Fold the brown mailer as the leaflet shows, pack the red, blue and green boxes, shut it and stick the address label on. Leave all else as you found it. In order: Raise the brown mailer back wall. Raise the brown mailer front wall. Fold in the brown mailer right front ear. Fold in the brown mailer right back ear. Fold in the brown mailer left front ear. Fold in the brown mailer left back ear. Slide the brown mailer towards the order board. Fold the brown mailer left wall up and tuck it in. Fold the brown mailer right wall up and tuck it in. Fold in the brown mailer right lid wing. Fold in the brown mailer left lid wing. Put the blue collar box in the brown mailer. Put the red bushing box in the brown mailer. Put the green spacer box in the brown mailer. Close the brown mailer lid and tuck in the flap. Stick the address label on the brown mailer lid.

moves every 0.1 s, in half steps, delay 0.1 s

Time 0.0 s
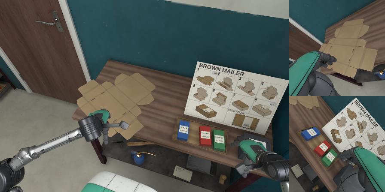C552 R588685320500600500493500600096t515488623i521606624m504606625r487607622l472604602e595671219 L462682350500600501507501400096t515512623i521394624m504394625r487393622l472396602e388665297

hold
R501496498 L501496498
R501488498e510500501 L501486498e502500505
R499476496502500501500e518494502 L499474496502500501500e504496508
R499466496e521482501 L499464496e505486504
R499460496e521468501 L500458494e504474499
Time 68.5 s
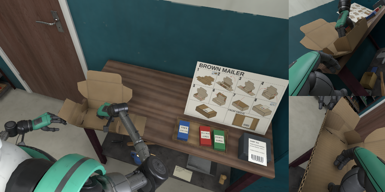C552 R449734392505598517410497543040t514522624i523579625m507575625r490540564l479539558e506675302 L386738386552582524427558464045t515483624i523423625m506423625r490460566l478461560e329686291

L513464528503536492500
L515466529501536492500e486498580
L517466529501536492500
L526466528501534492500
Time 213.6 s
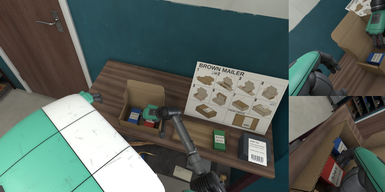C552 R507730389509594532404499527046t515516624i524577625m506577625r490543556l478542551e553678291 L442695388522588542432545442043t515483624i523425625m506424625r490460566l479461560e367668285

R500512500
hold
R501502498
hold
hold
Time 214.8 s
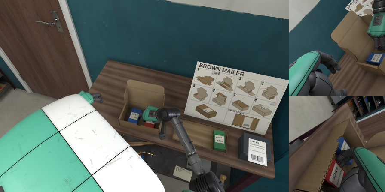C552 R507733389509594532404500527052t514513624i524580625m506580625r490543556l478542551e552679291 L442695388522588542432545442043t515483624i523425625m506424625r490460566l479461560e367668285

Rt500496500r500497504l501498503
Rr500498506l500498506
Rt501500500r500499505
R500488500r500500504
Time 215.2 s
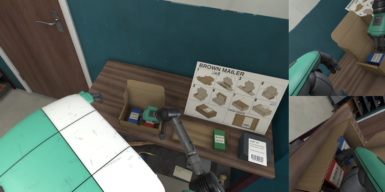C552 R507733389509594532404499527060t514509624i524584625m506584625r490540562l478539556e552679291 L442695388522588542432545442043t515483624i523425625m506424625r490460566l479461560e367668285

R500470500l501500502
R497448497499500502500r500500502
R491432495501498504500r500500502l501500502
R493428483501500504500l500500501
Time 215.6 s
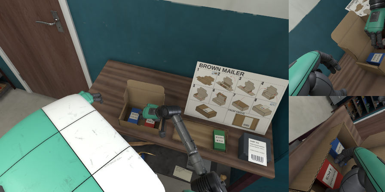C552 R507725389508594532404499527060t515509624i524584625m506584625r490540565l479539559e554678291 L442695388522588542432545442043t515483624i523425625m506424625r490460566l479461560e367668285

R506434466501502504500
R523452449501504504500
R541472434501504503500
R566488434
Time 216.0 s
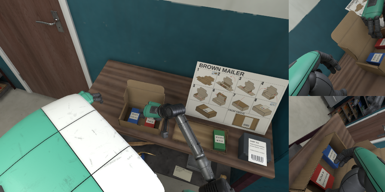C552 R509714381506594534404496529060t515509624i524584625m506585625r490540566l479539559e560678286 L442695388522588542432545442043t515483624i523425625m506424625r490460566l479461560e367668285

R592498452500498500500
R609502469500494500500
R615504475500492500500
R614504477501492498500
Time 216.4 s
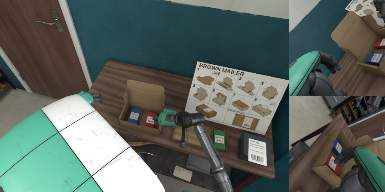C552 R527713371505594535404495527060t515509624i524584625m506585625r490540566l479539559e571677273 L442695388522588542432545442043t515483624i523425625m506424625r490460566l479461560e367668285

R607506481
R602510483500496500500
R599510485500496500500
R599510485501496498500
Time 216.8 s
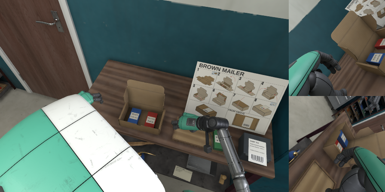C552 R549714367504593536403495523060t515509624i524584625m506585625r490540566l479539559e579673266 L442695388522588542432545442043t515483624i523425625m506424625r490460566l479461560e367668285

R600508483501496498500
R600508483500496500500
R600510483500496500500
R599510485501496498500
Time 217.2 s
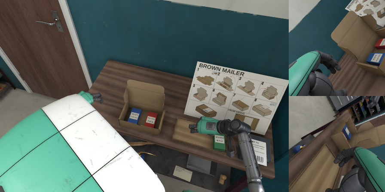C552 R569716364503593536402496520060t515509624i524584625m506585625r490540566l479539559e583669263 L442695388522588542432545442043t515483624i523425625m506424625r490460566l479461560e367668285

R601508485501496498500
R589516489500496500500
R569530497
R542532502501498498500
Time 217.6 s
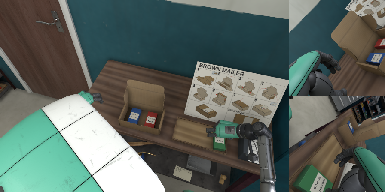C552 R588719361502593537402495517060t515509624i524584625m506585625r490540566l479539559e585666264 L442695388522588542432545442043t515483624i523425625m506424625r490460566l479461560e367668285

R518518502
hold
hold
hold
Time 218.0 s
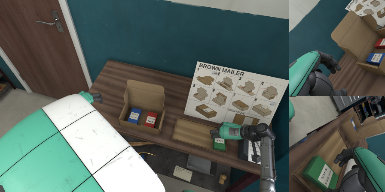C552 R592722361503593538401496516060t515509624i524584625m506585625r490540566l479539559e584666267 L442695388522588542432545442043t515483624i523425625m506424625r490460566l479461560e367668285

hold
R503512499t500494500i500505500m500505500
R503522499500502500500i500506500m500506500
R500528500
R500528500500502500500
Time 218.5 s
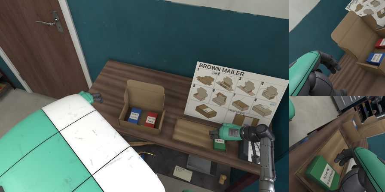C552 R592725361503593537401496517068t515505624i524588625m506589625r490540566l479539559e584667268 L442695388522588542432545442043t515483624i523425625m506424625r490460566l479461560e367668285

R500530500
R501528498
R500518500
hold
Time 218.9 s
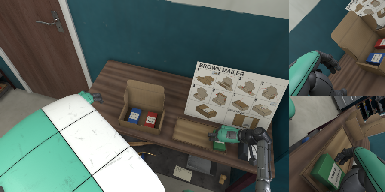C552 R592731361503593537402496518071t515504624i524590625m506590625r490540566l479539559e582668269 L442695388522588542432545442043t515483624i523425625m506424625r490460566l479461560e367668285

hold
hold
Rt500506500i500494500m500494500
Rt500512500i500488500m500489500
Rt500513500i500488500m500488500
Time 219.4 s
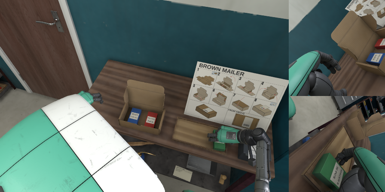C552 R592731361503593537402496518069t515504624i524589625m506589625r490540566l479539559e582668269 L442695388522588542432545442043t515483624i523425625m506424625r490460566l479461560e367668285

Rt501499500i500488500m500488500
Rt501501500i499500500m500501500
Rt501506500i499501500m500501499r500500498l500500499
Rt501513499i499497499m500498499r500500497l501500497
